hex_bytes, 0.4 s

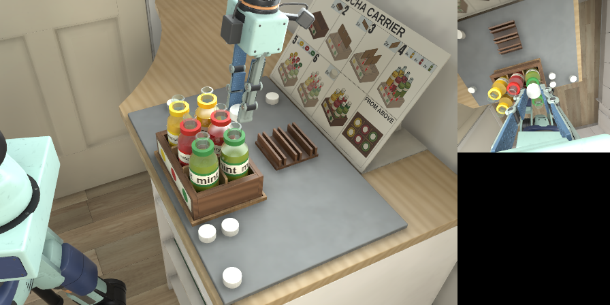R 22 501 666, -13 99 -6, 43 0 -90, 32. Base. Camera 738, 0 68 73, 100 0 0

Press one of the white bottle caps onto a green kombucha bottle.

7DE7F888A800800800DA6800800800
